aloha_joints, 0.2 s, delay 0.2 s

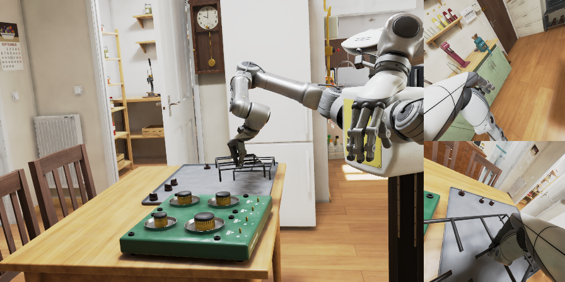R joints 102 69 -99 125 -103 99 -40, 481 -287 134, 0 -1 -100, 41 -91 1, 0, tips 17 43 133, 19 53 135, 7 48 68, -11 47 60. L joints 40 129 -32 121 95 -61 58, 472 569 352, 0 0 -100, -85 -53 0, 104, tips 9 10 133, 25 -112 135, 6 -113 135, -11 -113 131. Torso joints 589. Base. Camera 960 1299 539, -23 -96 -18, -97 25 -8
[0.690, 2.256, -0.557, 2.113, 1.659, -1.072, 1.019, 1.00, 0.009, 0.010, 0.133, 0.025, -0.112, 0.135, 0.006, -0.113, 0.135, -0.011, -0.113, 0.131, 1.780, 1.206, -1.728, 2.188, -1.801, 1.722, -0.699, 0.00, 0.017, 0.043, 0.133, 0.019, 0.053, 0.135, 0.007, 0.048, 0.068, -0.011, 0.047, 0.060, 0.589, 0.000, 0.000, 0.000]

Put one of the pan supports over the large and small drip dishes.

[0.692, 2.258, -0.559, 2.116, 1.660, -1.070, 1.020, 1.00, 0.009, 0.010, 0.133, 0.025, -0.112, 0.135, 0.007, -0.113, 0.135, -0.011, -0.113, 0.131, 1.840, 1.049, -1.669, 2.022, -1.821, 1.651, -0.958, 0.01, 0.020, 0.069, 0.122, 0.023, 0.026, 0.121, 0.007, 0.048, 0.068, -0.011, 0.047, 0.060, 0.589, 0.000, 0.000, 0.000]
